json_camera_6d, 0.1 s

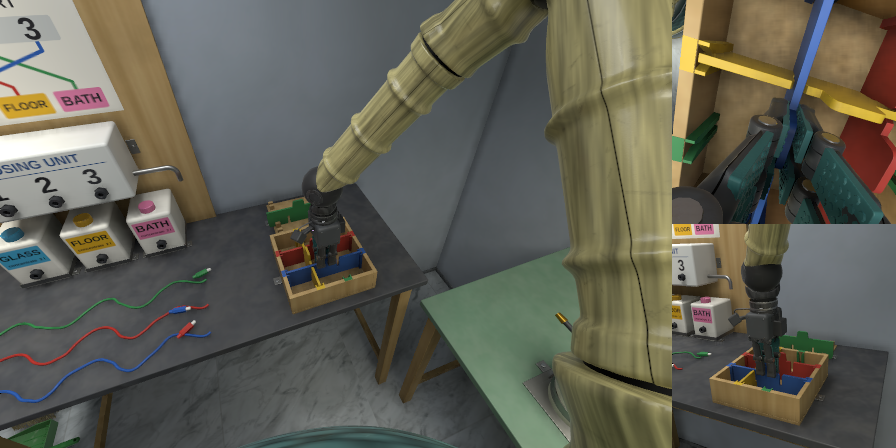R -28 91 793, 0 74 68, -36 -63 69, 5. Camera 1460, 0 -74 -67
{"arm": {"position": [-0.028, 0.091, 0.793], "rotation": [-0.934, 0.242, -0.262, -0.357, -0.633, 0.687], "gripper": 0.005}}

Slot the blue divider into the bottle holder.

{"arm": {"position": [-0.028, 0.091, 0.794], "rotation": [-0.935, 0.241, -0.261, -0.355, -0.633, 0.687], "gripper": 0.030}}
